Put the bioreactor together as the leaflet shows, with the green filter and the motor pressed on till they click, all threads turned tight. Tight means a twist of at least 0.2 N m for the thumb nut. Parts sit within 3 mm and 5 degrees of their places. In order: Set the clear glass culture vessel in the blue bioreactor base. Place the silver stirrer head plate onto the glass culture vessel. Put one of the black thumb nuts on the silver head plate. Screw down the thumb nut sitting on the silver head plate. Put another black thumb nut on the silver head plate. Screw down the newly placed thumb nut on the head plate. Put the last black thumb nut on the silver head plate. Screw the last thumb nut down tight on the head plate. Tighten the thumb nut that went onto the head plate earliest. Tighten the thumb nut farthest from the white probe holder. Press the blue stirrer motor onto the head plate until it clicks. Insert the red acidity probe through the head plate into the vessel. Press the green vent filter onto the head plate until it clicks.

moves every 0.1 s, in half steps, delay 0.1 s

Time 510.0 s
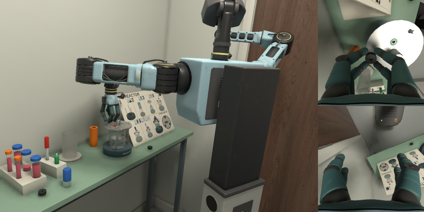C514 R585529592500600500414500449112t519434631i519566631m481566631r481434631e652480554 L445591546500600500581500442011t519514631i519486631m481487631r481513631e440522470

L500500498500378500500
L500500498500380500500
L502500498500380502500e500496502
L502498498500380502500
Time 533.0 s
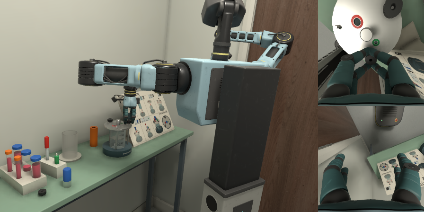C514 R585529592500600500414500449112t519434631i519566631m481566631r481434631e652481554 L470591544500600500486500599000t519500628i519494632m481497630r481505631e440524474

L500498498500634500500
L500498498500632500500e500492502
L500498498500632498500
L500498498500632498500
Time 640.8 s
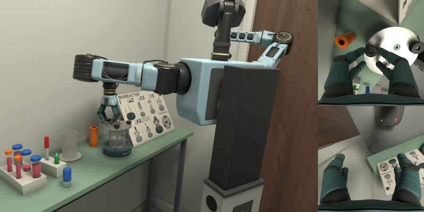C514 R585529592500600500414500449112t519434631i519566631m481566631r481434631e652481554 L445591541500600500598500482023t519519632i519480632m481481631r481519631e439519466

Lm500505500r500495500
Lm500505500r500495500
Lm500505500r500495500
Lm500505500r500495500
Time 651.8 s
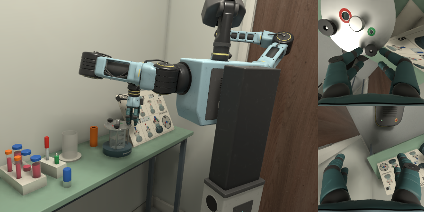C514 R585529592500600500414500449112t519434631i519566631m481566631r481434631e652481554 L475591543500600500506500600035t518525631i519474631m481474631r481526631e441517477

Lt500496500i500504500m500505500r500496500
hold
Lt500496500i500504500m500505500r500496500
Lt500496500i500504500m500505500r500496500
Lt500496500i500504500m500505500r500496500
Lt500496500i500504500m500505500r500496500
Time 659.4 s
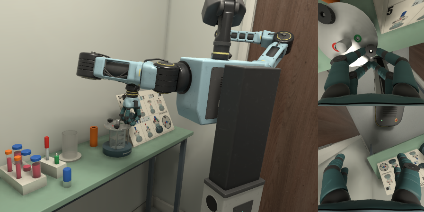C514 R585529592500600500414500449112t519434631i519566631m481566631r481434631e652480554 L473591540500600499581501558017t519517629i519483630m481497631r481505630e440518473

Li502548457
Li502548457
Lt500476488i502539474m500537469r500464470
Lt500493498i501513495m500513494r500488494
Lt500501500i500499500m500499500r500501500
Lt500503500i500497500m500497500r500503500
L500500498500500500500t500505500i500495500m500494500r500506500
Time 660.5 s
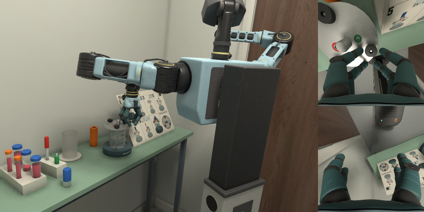C514 R585529592500600500414500449112t519434631i519566631m481566631r481434631e652480554 L473591540500600499581500559035t518527630i519475631m481483631r481518631e440518473

Li500502500m500497500
hold
Lm500501500
Lm500501500
hold
L500494498
L500482498
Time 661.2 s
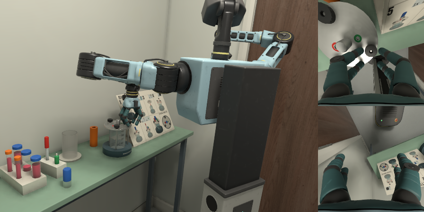C514 R585529592500600500414500449112t519434631i519566631m481566631r481434631e652480554 L473591540500600499581500559031t519524631i519477631m481476631r481523631e440518473

L501466496t500506500i500493500m500494500r500507500
L497448494
L494438487t500505500
L483442476
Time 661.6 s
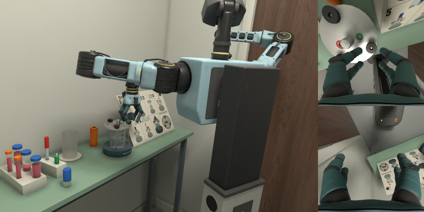C514 R585529592500600500414500449112t519434631i519566631m481566631r481434631e652480554 L472586539500600500581500559039t519528631i519472631m481472631r481528631e440516472

L473458462i500499500
L457476442
L444488422
L430496404
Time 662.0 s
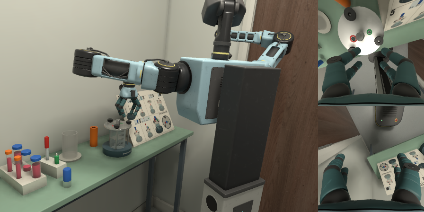C514 R585529592500600500414500449112t519434631i519566631m481566631r481434631e652480554 L468578533500600500581500559043t519530631i519470631m481470631r481530631e439515463

L424498389
L423500381
L426500375
L428500373
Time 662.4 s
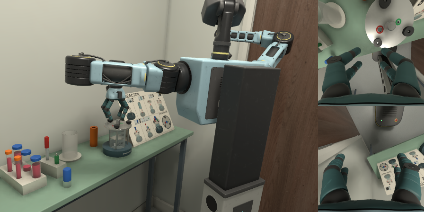C514 R585529592500600500414500449112t519434631i519566631m481566631r481434631e652480554 L455577515500600500581499559043t519530631i519470631m481470631r481530631e442519439

L432500374e569538380
L435500370
L439502371
L441500367
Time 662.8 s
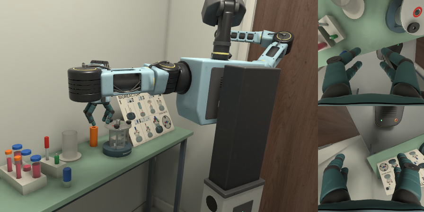C514 R585529592500600500414500449112t519434631i519566631m481566631r481434631e652480555 L442577492500600501581499559043t519530631i519470631m481470631r481530631e454526416

L445500368e586528429
L451500370
L457502381
L467510401
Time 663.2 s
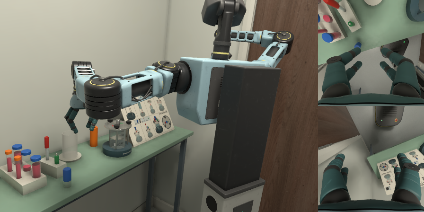C514 R585529592500600500414500449112t519434631i519566631m481566631r481434631e651480555 L432577468500600501581499559043t519530631i519470631m481470631r481530631e470531402

L476520424
L485538448e530508486
L490554466500500502500e521512493
L494578483e513510496
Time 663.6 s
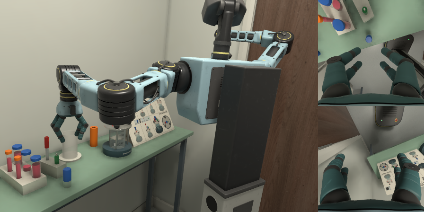C514 R585529592500600500414500449112t519434631i519566631m481566631r481434631e651480555 L427581453500600500581500559043t519530631i519470631m481470631r481530631e479532398

L499594494e504506499
L501592496e496504503
L502578498e496506503
L502556498
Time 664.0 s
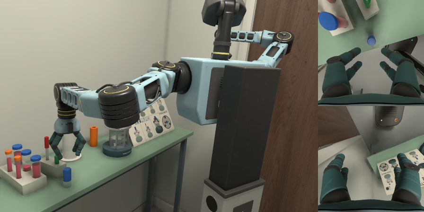C514 R585529592500600500414500449112t519434631i519566631m481566631r481434631e651480555 L426596451500600500581500559043t519530631i519470631m481470631r481530631e480533397

L502538500
L502522500
L502512500
L502506498
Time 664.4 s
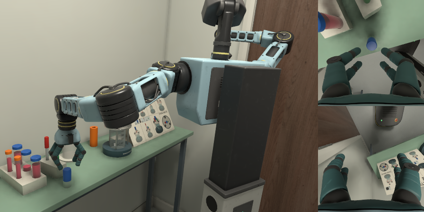C514 R585529592500600500414500449112t519434631i519566631m481566631r481434631e651480555 L426605451500600500581500559043t519530631i519470631m481470631r481530631e479534398

hold
hold
L500500500
L502510500
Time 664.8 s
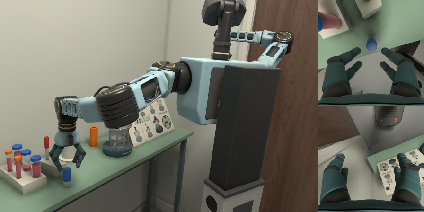C514 R585529592500600500414500449112t519434631i519566631m481566631r481434631e651480555 L426606451500600500581500559043t519530631i519470631m481470631r481530631e479534398

L502524500
L502536500
L502540500e491508507
L502534498
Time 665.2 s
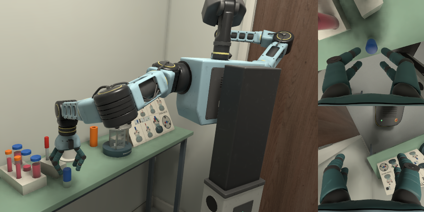C514 R585529592500600500414500449112t519434631i519566631m481566631r481434631e651480555 L426610452500600500581500559043t519530631i519470631m481470631r481530631e478534399

L502526498
L502516498
L500510500
hold
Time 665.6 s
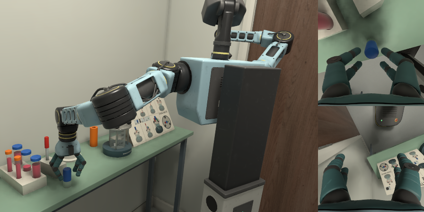C514 R585529592500600500414500449112t519434631i519566631m481566631r481434631e651480555 L426615451500600500581500559043t519530631i519470631m481470631r481530631e476535399

L502502500
hold
Lt500495500i500505500m500505500r500495500
hold
Lt500495500i500505500
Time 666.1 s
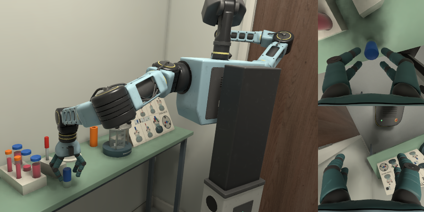C514 R585529592500600500414500449112t519434631i519566631m481566631r481434631e651480555 L426616452500600500581500559041t519529631i519471631m481471631r481529631e476535400

Lt500495500i500505500m500505500r500495500
Lt500495500i500505500m500505500r500495500
Lt500495500i500505500m500505500r500495500
Lt500500499i500505500m500505500r500495500
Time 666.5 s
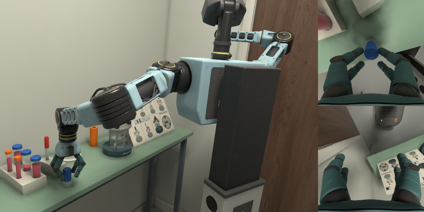C514 R585529592500600500414500449112t519434631i519566631m481566631r481434631e651480555 L426616452500600500581500559028t519522631i519477631m481477631r481523631e476535400

Lt500501500i500500499m500505500r500495500
Lm500504500r500496500
Li500499500m500504500r500496500
Lm500504500r500496500
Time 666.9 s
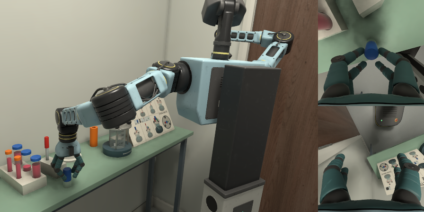C514 R585529592500600500414500449112t519434631i519566631m481566631r481434631e651480555 L426616452500600500581500559028t519523631i519478631m481483631r481518631e476535400

Li500499500m500504500r500496500
Lm500504500r500496500
Lm500504500r500496500
Lm500504500r500496500
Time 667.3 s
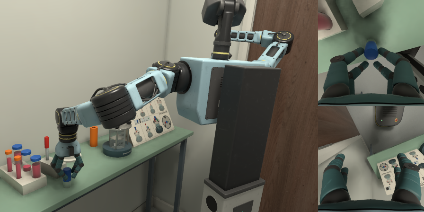C514 R585529592500600500414500449112t519434631i519566631m481566631r481434631e651480555 L426616452500600500581500559029t519523631i519477631m481487631r481513631e476535400

Lm500504500r500496500
Lm500504500r500496500
Lm500504500r500496500
Lm500504500r500495500
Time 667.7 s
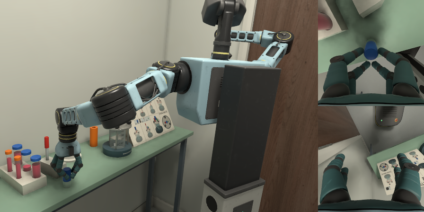C514 R585529592500600500414500449112t519434631i519566631m481566631r481434631e651480555 L426616452500600500581500559029t519522631i519477631m481492631r481509631e476535400

Lt500484494i500521492m500519489r500481489
Lt500494500i500504501m500503500r500497500
Lt500493498i500510498m500511495r500489495
Lt500479491i500532485m500531479r500469479
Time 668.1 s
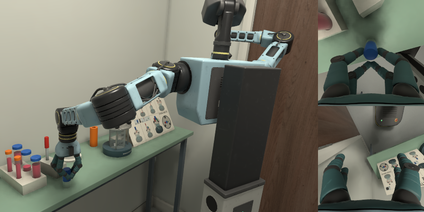C514 R585529592500600500414500449112t519434631i519566631m481566631r481434631e651480555 L426616452500600500581500559024t519520631i519479631m481494631r481506631e476535400

Lt500467480i500548465m500544458r500456458
Lt500465478i500550459m500545452r500455452
Li500551458m500545451r500454451
hold
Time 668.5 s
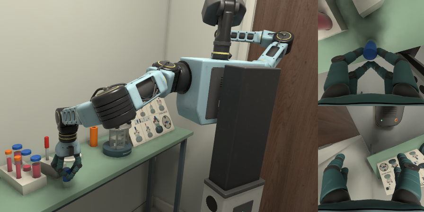C514 R585529592500600500414500449112t519434631i519566631m481566631r481434631e651480555 L426616452500600500581500559022t519517630i519479631m481496631r481504631e476535400

hold
L500484498
L500466498
L502438498e515496492
L502414500e517496490
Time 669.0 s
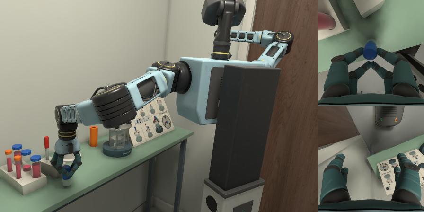C514 R584529592500600500414500449112t519434631i519566631m481566631r481434631e651480555 L426612451500600500581500559022t519517630i519479631m481496631r481504631e477534399

L502388500e517494490
L502372500e511492493
L502362498e504492497
L502360498
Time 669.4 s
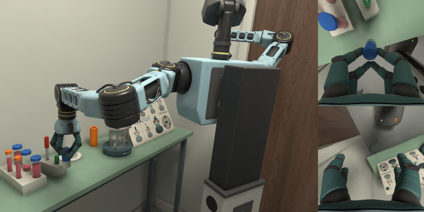C514 R585529592500600500414500449112t519434631i519566631m481566631r481434631e651480555 L426592452499600500581500559022t519517630i519479631m481496631r481504631e480533397

L502368498e485470504
L502382502e481446504
L505404511e479440505
L511428522e479446505
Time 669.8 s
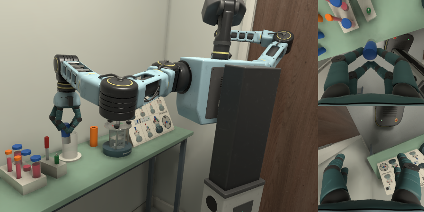C514 R585529592500600500414500449112t519434631i519566631m481566631r481434631e651479555 L426569452499600500581500559022t519517630i519479631m481496631r481504631e479528397

Re500504498 L519450539e479452509
L525470556e472462516
L534484581e454478528
L543494603t500467480i500551457e438494540
